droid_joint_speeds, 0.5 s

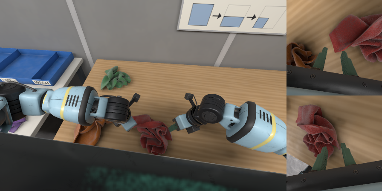R joints 56 39 -70 114 61 -72 37, 377 -89 894, 10 37 -92, 51 -81 -28, 34. L joints 73 36 -95 120 41 -82 45, 387 124 890, 36 0 -93, -64 -72 -25, 35. Torso joints 516. Base. Head 8 50. Camera 90 11 1436, 64 9 -77, 14 -99 0

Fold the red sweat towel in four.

[-0.15, 0.13, 0.02, -0.08, 0.14, 0.41, -0.50, 0.74, -0.01, 0.04, -0.27, 0.07, -0.46, 0.25, -0.32, 0.72, 0.001, 0.000, 0.000, 0.000, 0.00, 0.00]
